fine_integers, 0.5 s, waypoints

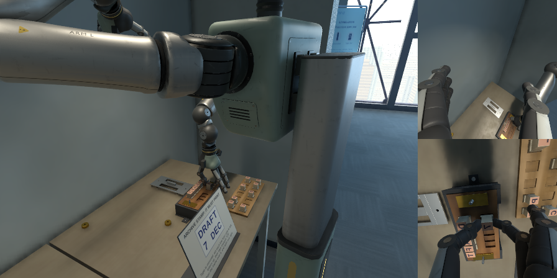R 321 -68 867, -1 2 -100, -98 -18 1, 15, tips 0 -17 144, 23 78 145, 0 15 146, -23 87 141. L 491 137 1458, 67 -60 -43, -67 -74 -1, 126, tips 0 76 145, 23 -74 147, 0 -74 147, -23 -74 147. Base. Camera -237 598 1423, 59 -71 -37, -77 -63 -3
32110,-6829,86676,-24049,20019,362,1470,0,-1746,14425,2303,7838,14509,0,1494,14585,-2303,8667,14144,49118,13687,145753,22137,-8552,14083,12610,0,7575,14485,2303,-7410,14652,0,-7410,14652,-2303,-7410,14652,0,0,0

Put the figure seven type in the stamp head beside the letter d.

32093,-6778,86102,-24044,20009,364,5,0,-968,14131,2303,7801,14526,0,339,14137,-2303,8731,14106,49120,13685,145751,22139,-8565,14094,12610,0,7575,14485,2303,-7410,14652,0,-7410,14652,-2303,-7410,14652,-1,2,0
